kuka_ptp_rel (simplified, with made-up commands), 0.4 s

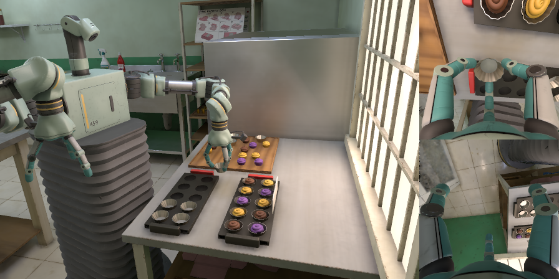R joints 114 69 -87 130 -114 131 127, 331 -321 279, 0 0 -100, 37 93 0, 142, tips 0 -82 147, 71 41 147, -71 41 147. L joints 81 45 -86 107 -132 109 -11, 479 221 87, 0 0 -100, 79 -61 0, 52, tips 0 33 147, 29 -17 147, -31 -17 147. Torso joints 338. Base. Camera 1075 -744 623, -52 78 -35, 84 54 -5

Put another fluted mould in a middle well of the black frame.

R: PTP_REL {A1 -0.05, A2 0.03, A3 0.01, A4 0.06, A5 0.00, A6 -0.05, A7 0.05}
L: PTP_REL {A1 -1.07, A2 -12.11, A3 0.97, A4 -0.47, A5 -3.28, A6 3.55, A7 9.47}
L: GRIP(37.5)
